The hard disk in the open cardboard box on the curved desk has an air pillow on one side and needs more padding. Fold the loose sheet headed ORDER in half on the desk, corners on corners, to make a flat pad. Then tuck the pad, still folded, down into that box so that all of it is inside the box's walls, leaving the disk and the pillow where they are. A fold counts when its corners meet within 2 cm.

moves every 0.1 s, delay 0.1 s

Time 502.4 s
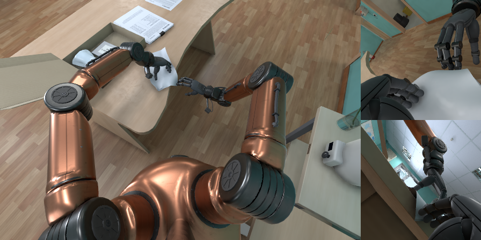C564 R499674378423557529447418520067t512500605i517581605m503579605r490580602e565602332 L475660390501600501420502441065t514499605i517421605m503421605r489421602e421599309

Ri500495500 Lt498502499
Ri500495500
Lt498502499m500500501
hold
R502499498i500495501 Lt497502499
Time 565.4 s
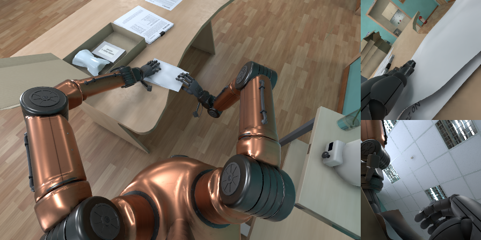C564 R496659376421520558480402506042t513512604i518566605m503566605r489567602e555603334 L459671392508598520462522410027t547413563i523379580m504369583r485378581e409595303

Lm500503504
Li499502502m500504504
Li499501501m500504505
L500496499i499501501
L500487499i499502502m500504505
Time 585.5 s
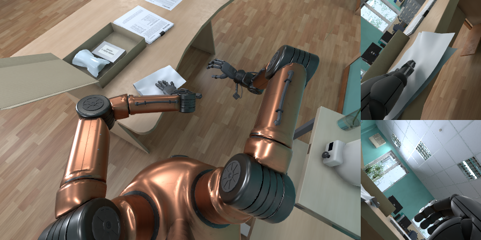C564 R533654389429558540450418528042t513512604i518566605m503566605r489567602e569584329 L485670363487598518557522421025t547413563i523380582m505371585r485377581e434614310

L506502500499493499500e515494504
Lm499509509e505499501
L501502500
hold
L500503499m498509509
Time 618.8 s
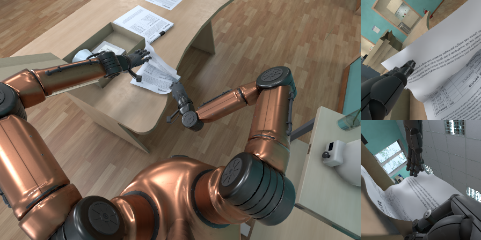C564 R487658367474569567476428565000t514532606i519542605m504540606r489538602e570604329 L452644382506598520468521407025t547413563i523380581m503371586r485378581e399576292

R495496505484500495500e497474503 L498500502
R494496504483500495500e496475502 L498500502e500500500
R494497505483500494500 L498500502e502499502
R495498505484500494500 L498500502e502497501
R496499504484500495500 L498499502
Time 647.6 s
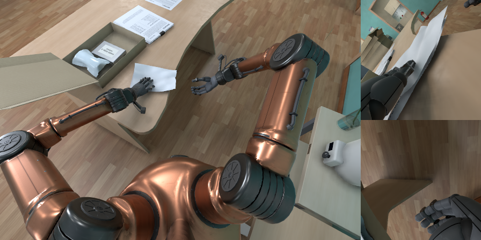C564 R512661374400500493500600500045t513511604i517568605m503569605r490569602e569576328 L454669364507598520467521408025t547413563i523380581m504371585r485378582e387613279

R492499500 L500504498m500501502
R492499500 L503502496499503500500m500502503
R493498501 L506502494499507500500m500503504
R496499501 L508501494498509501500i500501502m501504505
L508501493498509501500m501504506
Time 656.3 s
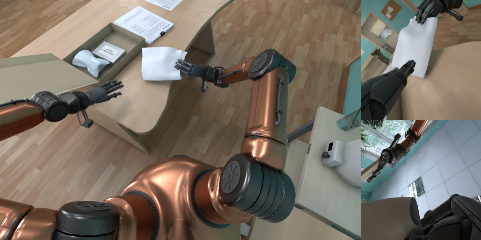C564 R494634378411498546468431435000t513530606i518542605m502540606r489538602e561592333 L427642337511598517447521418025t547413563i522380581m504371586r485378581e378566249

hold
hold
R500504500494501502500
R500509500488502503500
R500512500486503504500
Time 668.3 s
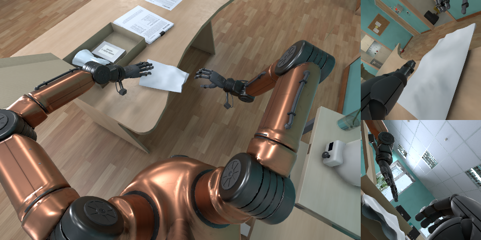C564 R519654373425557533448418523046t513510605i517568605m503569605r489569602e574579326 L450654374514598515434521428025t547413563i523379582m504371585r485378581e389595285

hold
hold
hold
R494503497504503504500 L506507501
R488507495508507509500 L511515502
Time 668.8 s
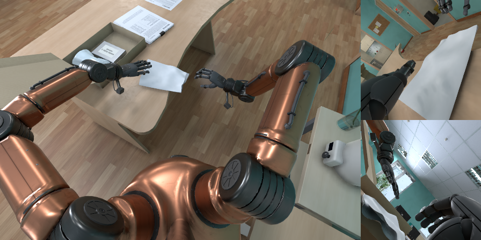C564 R519654373425556534448417522046t513510605i517568605m503569605r489569602e574579326 L449652374514598515434521428025t547413563i523379582m504371585r485378581e389594285

R485509495509509512500 L512519502
R483509495510509512500 L511519502
R482509496510509512500 L507517501e505512505
R481508498510509511500 L504515501
R481505500507506508500 L501513500
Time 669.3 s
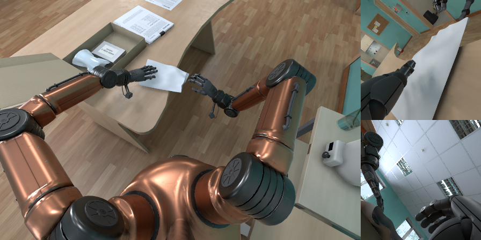C564 R509658372422532555471405513046t513510605i517568605m503569605r489569602e575595327 L454661375514598515434521428025t547413563i523379582m504371585r485378581e392598288

R482503503504504505500 L500511500
R484502505503502503500 L500511500
R485500507502501502500 L500511500
R486499507500501501500 L500510500
R486500507500501501500 L500510499
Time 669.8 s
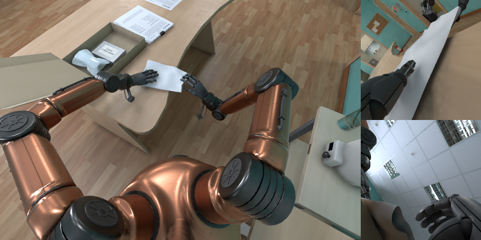C564 R500659374424522561479403508046t513510605i517568605m503569605r489569602e570605328 L454668375514598515434521428025t547413563i523379582m504371585r485378581e393603289

R486500507501501501500 L500506499
R487500506 L500502500
R492500503500501500500 Lm500501502
hold
R500499500 Lm500502503r500500501
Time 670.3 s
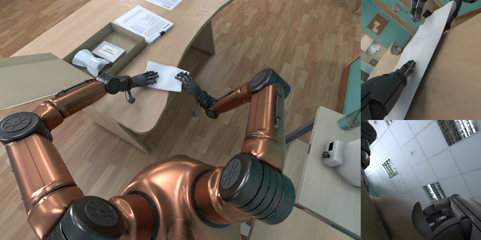C564 R494659377425521562480402508046t513510605i517568605m503569605r489569602e566608330 L454670375514598515434521428026t547413563i523379581m504370584r485378581e394605289

hold
Rt500506500i500495500m500495500r500495500
Lm499503503
Ri500495500m500495500r500495500 Lm499503504
Rt500504500i500496500m500495500r500495500
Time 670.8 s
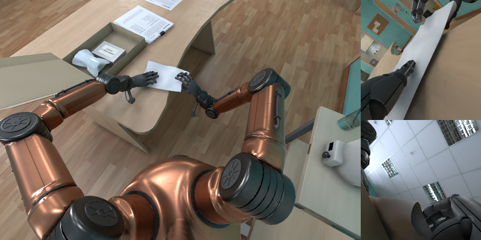C564 R494659377425521562480402508037t513515605i517564605m503564605r489565602e566608330 L454670375515598516434521428026t547413563i523379581m504370584r485378582e394605289

Rt500504500i500496500m500495500r500495500
Rt500504500i500496500m500495500r500495500 Lm500504504
Rt500504500i500496500m500495500r500495500
Rt500504500i500496500m500495500r500495500
Rt500504500i500496500m500495500r500495500 Lr500500499
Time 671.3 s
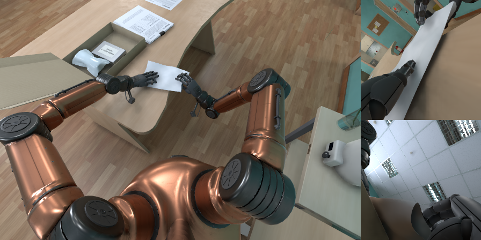C564 R494659377425521562480402508025t513520605i517558605m503557605r489558602e566607330 L454670375515598516434522428026t547413563i523379581m504370585r485378582e394605289

Rt500505500i500496500m500495500r500495500 Lm500504504
Rt500505500i500496500m500495500r500495500 Lr500500499
Rt500505500i500496500m500495500r500495500
Rt499505500i500496500m500495500r500495500
Rt499505500i500496500m500495500r500495500 Lm500504505r500500501
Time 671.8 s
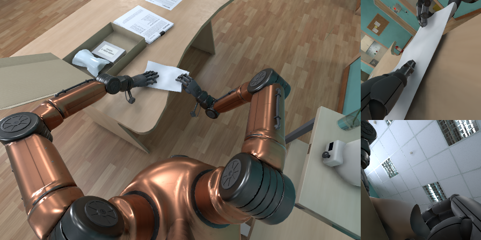C564 R494659377425521562480402508013t513526605i517553605m503550605r489551602e566607330 L454670375515598516434521428026t547413563i523379581m504371585r485378581e394605289

Rt500505500i500495500m500495500r500495500
Rt500506500i500495500m500494500r500495500
Rt500506500i500495500m500494500r500495500 Lm500505505
Rt500506500i500495500m500494500r500495500
Rt500508499i500494499m500495499r500495500
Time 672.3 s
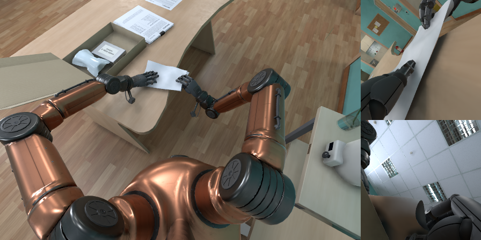C564 R494659377425521562480402508000t512532605i517547606m503543606r489543602e566607330 L454670375515598516434522428025t547413563i523379581m504371585r485378582e394605289

Rt500504498i500493498 Lt500499500
Rt500504498i500493498
Ri500493498
Rt501508498i500498499 Lt498499500
Rt501512497i499498499m501496498 Lt499500500
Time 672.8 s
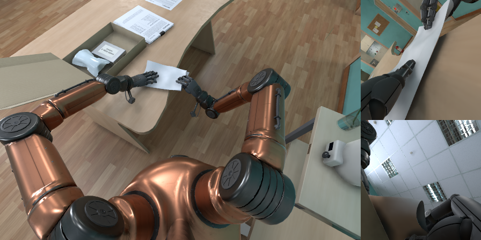C564 R494659377425521562480402508000t512529606i518542606m503541607r489538602e566607330 L454670375515598516434522428025t547413562i523379581m503371585r485378582e394605289

Lm501505505
Lt501500500
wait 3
Lm501504506
hold
hold
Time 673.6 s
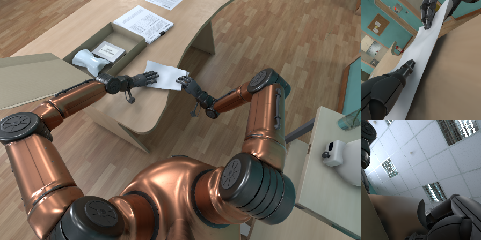C564 R494659377425521562480402508000t512531606i517544606m504542607r489538602e566607330 L454670375515598516434522428025t547412562i523379581m503371585r485378582e394605289

Lm501504504
Lm501503503
hold
Lm501505505
Lm501505505
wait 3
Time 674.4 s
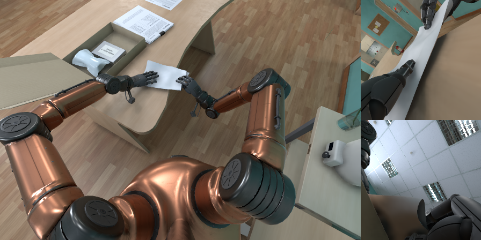C564 R494659377425521562480402508000t512531606i517544606m504541607r489538602e566607330 L454670375515598516434522428025t547412562i523379581m504371585r485378582e394605289

L500494499
L500486499
L500480500
L500477500m500498498e497487498
L499474498500499500500m499496496e496483497
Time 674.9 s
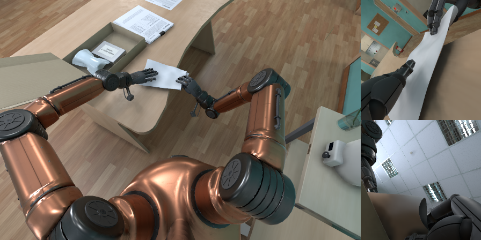C564 R494659377425521562480402508000t512531606i517544606m504542607r489538602e566607330 L454663375514598515434521428023t547412562i523379581m505375590r485378582e393601289

L496471496501497500500e493478494
L491468492501493500500
L487466487501490499500
L484466485501488499500
L481468486502486499500e490466477
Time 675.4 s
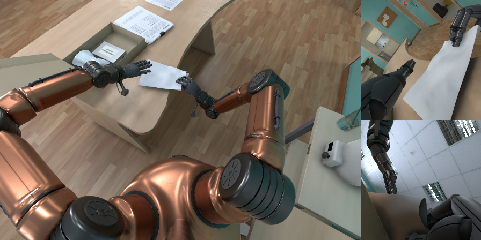C564 R494660377425521562480402508000t512531606i517544606m504542607r489538602e566608330 L450647371513597519443522421024t547412562i523379581m504372586r485378582e389586284

L476475489502484498500
L471483493503482498500
L467489498503480499500
L467492500504480499500
L466493502504480499500
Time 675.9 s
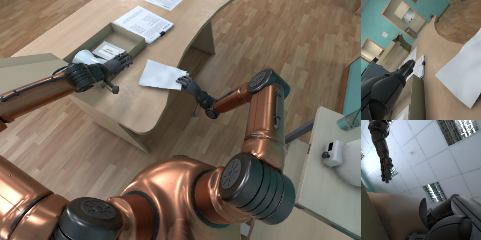C564 R494659377425521562480402508000t512531606i517544606m504542607r489538602e566608330 L436637368508596526469527409024t547412562i523379581m504372586r485378582e382578272

L466494503504480499500
L469494503503482499500
L474495503503485499500
L485497502502491500500
hold
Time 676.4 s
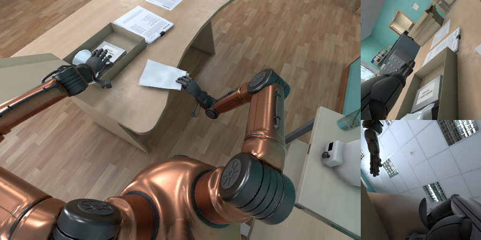C564 R494659377425521562480402508000t512531606i517544606m504542607r489538602e566608330 L418633369499594534504534406024t547412562i523379581m504372586r485378582e378586265

hold
hold
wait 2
R500491500
R499481501
R498477501
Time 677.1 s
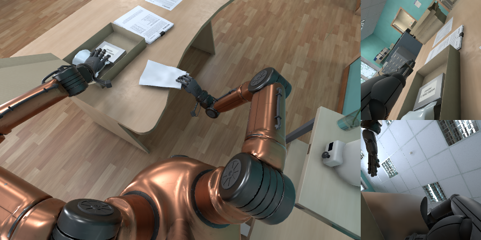C564 R494658377425521562480402508000t512531606i517544606m504542607r489538602e566607330 L418633369498594534504534406024t547412562i523379581m504372586r485378582e378586265

R499478500
R499478500
R499477501
R499478501
R499478500
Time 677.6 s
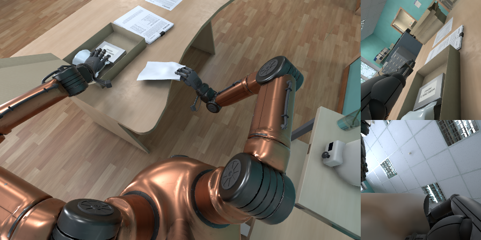C564 R494644378425521562480402508000t512531606i517545606m504542607r489538602e568596330 L418633369498594534504534406024t547412562i523379581m504372586r485378582e378586265

R499478500
R499478501
R499478501
R499479500
R499487500
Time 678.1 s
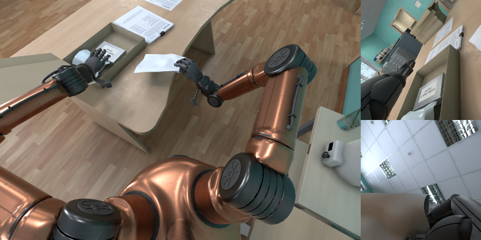C564 R493633378425521562479402508000t512531606i517545606m504542607r489538602e570585329 L418633369498594534504534406024t547412562i523379581m504372586r485378582e378586265

hold
hold
hold
hold
hold
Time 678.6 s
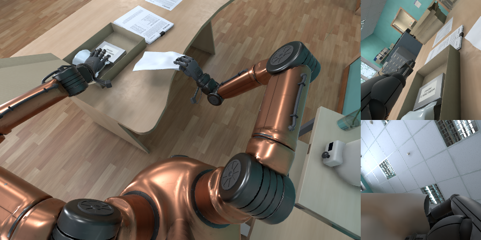C564 R493631378425521562480402508000t512531606i517545606m504542607r489538602e570583329 L418633369498594534504534406024t547412562i523379581m504372586r485378582e378586265

hold
hold
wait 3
R499493503500502500500
R498486508500504500500
R497482511500505500500
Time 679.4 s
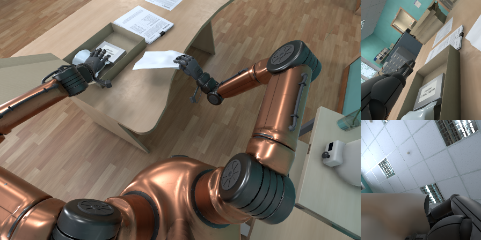C564 R493629380426521564480402508000t513531606i517545606m504542607r489538602e570582328 L418633369498594534504534406024t547412562i523379581m504372586r485378582e378586265

R496480512500506500500
R495479512500506500500
R494479513500506500500
R491480516500506500500
R485482518500506500500
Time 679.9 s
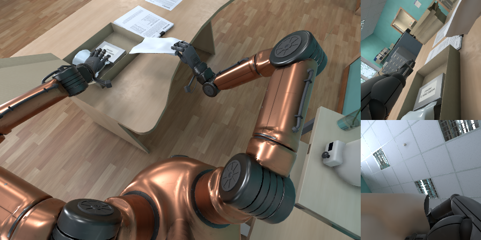C564 R490618387433521571481402511000t513531606i517545606m504542607r489538602e568575328 L418633369498594534504534406024t547412562i523379581m504372586r485378582e378586265

R478487520500504500500
R472493520500503500500
R470497520
R469499520
R468499520500501500500
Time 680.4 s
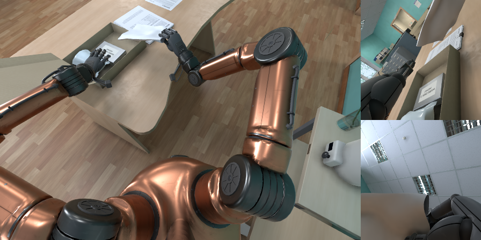C564 R476614398437521575481403512000t513531606i517545606m504542607r489538602e559575331 L418633369498594534504534406024t547412562i523379581m504372586r485378582e378586265

R468499520
R468499520499501499500
R469499520499501499500
R470498519
R470499518500501499500
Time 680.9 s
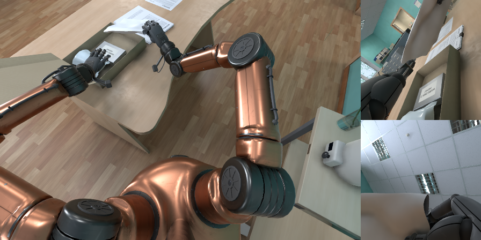C564 R459613409439522576480403512000t513531606i517545606m504542607r489538602e544582336 L418633369498594534504534406024t547412562i523379581m504372586r485378582e378586265

R470500517499501498500
R471500516498501498500
R473500514498501498500
R474501513498501497500
R474502512497500496500
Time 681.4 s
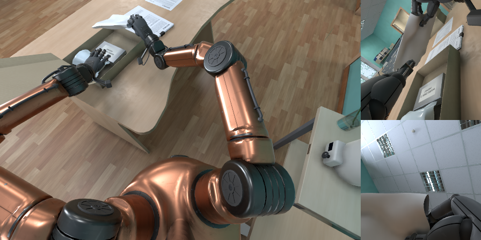C564 R444614418440525576478404515000t513531606i517545606m504542607r489538602e528588337 L418633369498594534504534406024t547412562i523379581m504372586r485378582e378586265

R474502512497500496500
R474501512498500496500
R475501512498500496500
R477501511498500496500
R481501509498501497500
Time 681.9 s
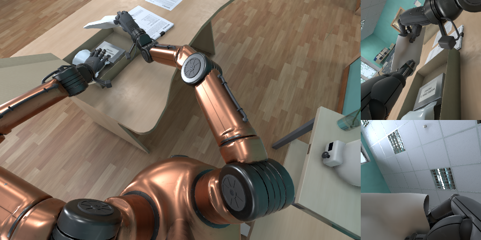C564 R429615425442534574470407519000t513531606i517545606m504542607r489538602e512595334 L418633369498594534504534406024t547412562i523379581m504372586r485378582e378586265

R489500504
hold
R501499500500500500500
hold
hold
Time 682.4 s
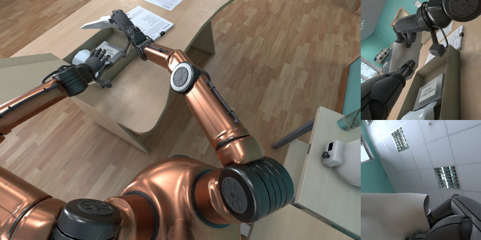C564 R425616427444536574468408521000t513531606i517545606m504542607r489538602e504600331 L418633369498594534504534406024t547412562i523379581m504372586r485378582e378586265

hold
R501500500
R501505500498500497500
R501511499496500494500
R501513499496500494500
R501514500496500494500
R500515501496500495500
